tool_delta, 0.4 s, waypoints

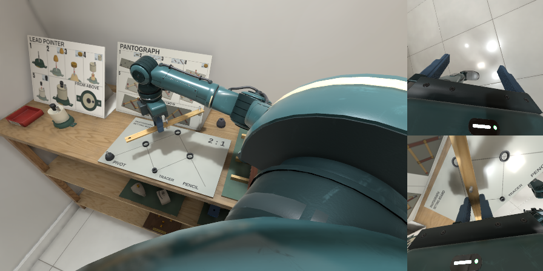R -156 466 488, 1 100 0, 53 0 -85, 21. L -297 879 -157, -8 82 -56, -65 38 66, 110. Base. Head -48 46. Camera 1426, 0 72 69, 100 0 0

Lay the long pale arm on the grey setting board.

R417452534501499506480 L500500500 B500500500 E501500
